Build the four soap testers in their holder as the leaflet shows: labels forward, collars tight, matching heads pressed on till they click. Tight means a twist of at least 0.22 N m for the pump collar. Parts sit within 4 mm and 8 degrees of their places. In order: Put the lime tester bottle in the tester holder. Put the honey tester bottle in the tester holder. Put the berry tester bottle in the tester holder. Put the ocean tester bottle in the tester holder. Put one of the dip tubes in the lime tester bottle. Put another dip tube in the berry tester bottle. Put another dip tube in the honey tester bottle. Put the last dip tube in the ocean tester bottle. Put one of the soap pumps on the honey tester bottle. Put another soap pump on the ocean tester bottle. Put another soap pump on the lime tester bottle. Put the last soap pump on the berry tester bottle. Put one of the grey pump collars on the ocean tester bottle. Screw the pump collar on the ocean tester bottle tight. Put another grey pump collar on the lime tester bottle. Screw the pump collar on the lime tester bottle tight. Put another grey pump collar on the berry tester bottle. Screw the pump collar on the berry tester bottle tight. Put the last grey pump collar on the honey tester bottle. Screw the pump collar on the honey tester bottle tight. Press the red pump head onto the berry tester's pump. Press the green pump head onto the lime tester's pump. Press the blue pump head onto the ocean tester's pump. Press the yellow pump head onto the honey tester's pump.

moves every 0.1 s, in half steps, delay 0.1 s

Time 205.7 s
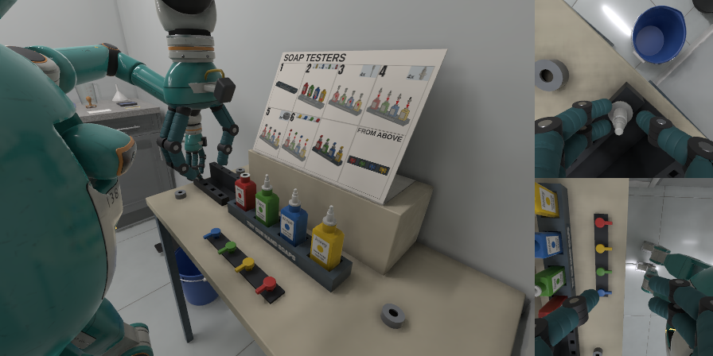C526 R474538339500600500431500428049t500467645i512532647m488532646e500469270 L437594450500600499516501599024t500521645i512480647m488480647e373502467

L501500498
Lt500496500i500505500m500504500
Lt500495500m500505500
Li500506500m500505500
Lt500495500i500506500m500505500
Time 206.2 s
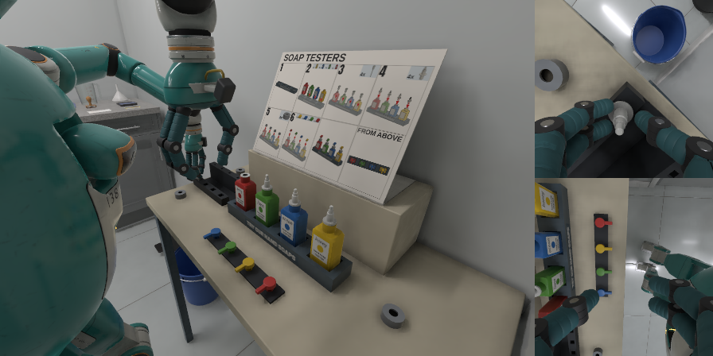C526 R474538339500600500431500428049t500467645i512532647m488532646e500469270 L437594450500600500516500599019t500518645i512483647m488482647e373503467

Lt500495500i500506500m500505500
Lt500495500i500506500m500505500
Lt500495500i500506500m500505500
Lt500495500i500506500m500505500
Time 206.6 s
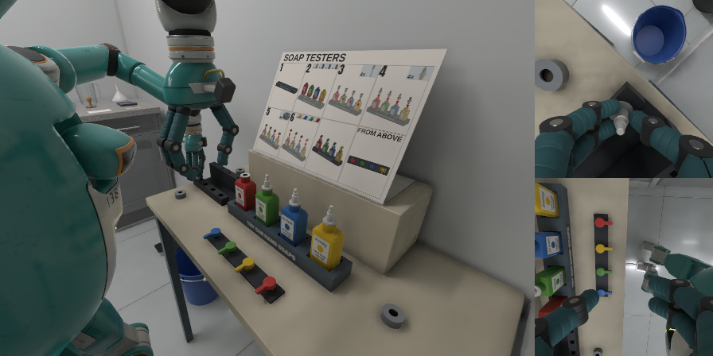C526 R474538339500600500431500428049t500467645i512532647m488532646e500469270 L437594450500600500516500599007t500513645i512489647m488488647e373503467

L500496500t500501500i500501499m500505500
L500480500t500497498i500504498m500502499
L501462498501500498500t500495497i500504497m500502498
L509454489i500503499m500501499
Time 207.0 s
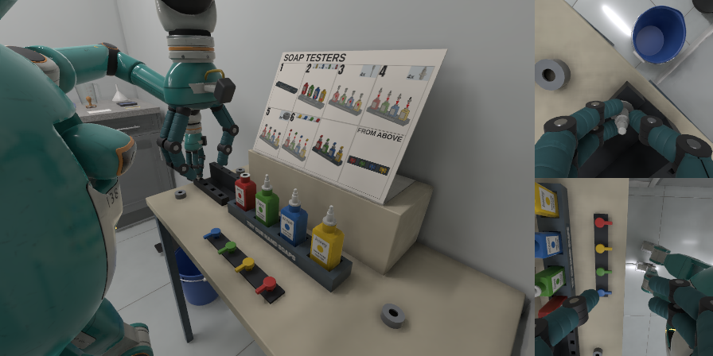C526 R474538339500600500431500428049t500467645i512532647m488532646e500469270 L437592450500600500516500599005t500513646i512491647m488491647e372502467

L524456476i500503499m500502499
L547454456t500496499
L565450437i500504499e571492495
L574448427e586490490
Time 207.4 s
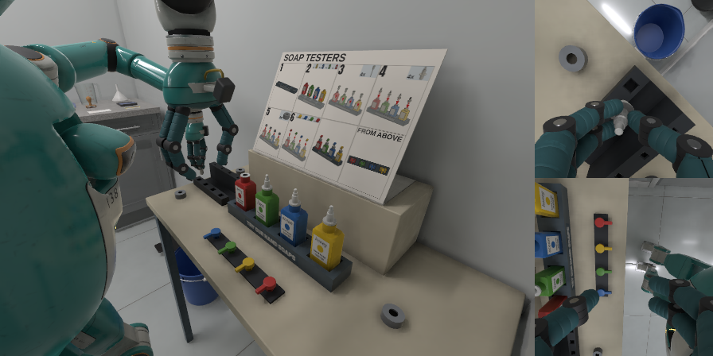C526 R474538339500600500431500428049t500467645i512532647m488532646e500469270 L442582444501600500516500599004t500511645i512491647m488490647e376499466

L576450425e593490485
L576452425499500502500
L578450425
L580446424m500503499
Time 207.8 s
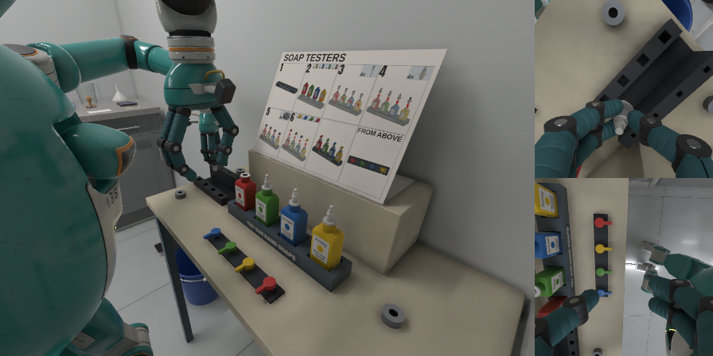C526 R474538339500600500431500428049t500467645i512532647m488532646e501469270 L459571428500600500516500599004t500511645i512491647m488490647e395497463

L575452422t500496499
L574460424i500504498
L570470431
L552492450t500495498
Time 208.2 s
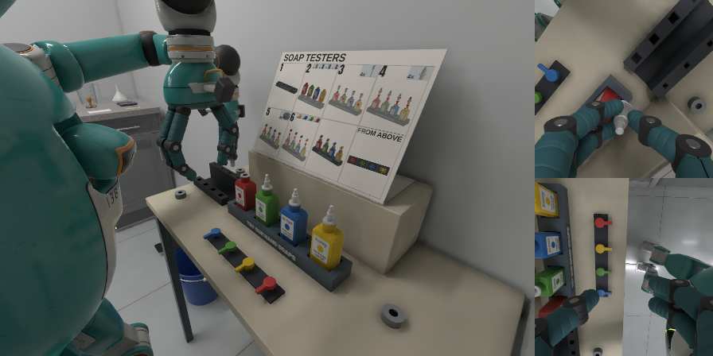C526 R474538339500600500431500428049t500467645i512532647m488532646e500469270 L476561411500600500516500599004t500511646i512491647m488490647e416495454

L532512469
L513514488m500504499
L503504497
hold
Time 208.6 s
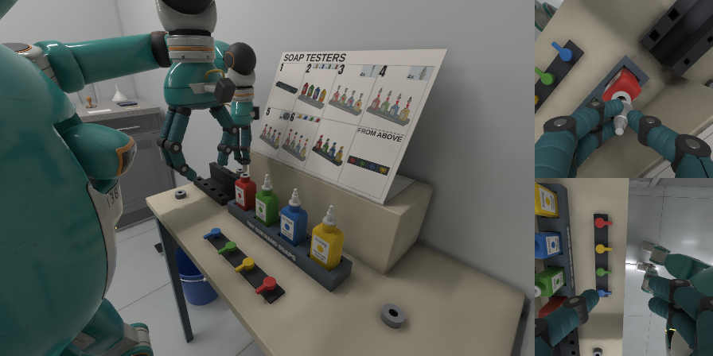C526 R474538339500600500431500428049t500467645i512532647m488532646e500469270 L484561403500600500516500599003t500511646i512491647m488490647e425496447

hold
L500500500498500499500
L500504500494500500500
L500508500492500501500
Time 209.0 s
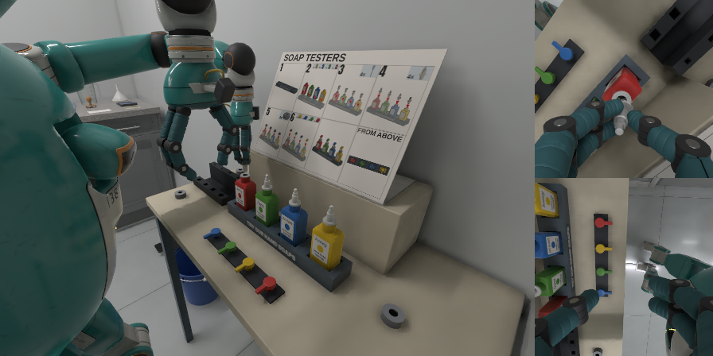C526 R474538339500600500431500428049t500467645i512532647m488532646e500469270 L484561403500600499516501599003t500511646i512491647m488490647e424496448

L500510500493500499500
L500510500
L500512500
L498512499
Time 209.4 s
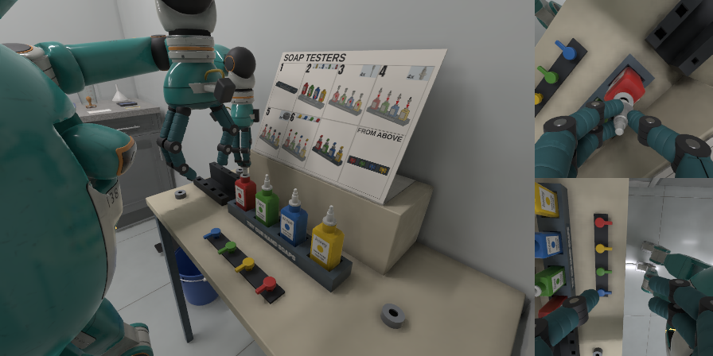C526 R474538339500600500431500428049t500467645i512532647m488532646e500469270 L484563403500600495516505599003t500511646i512491647m488490647e423498449

L498512499
L500512500
L500512500
L500510500
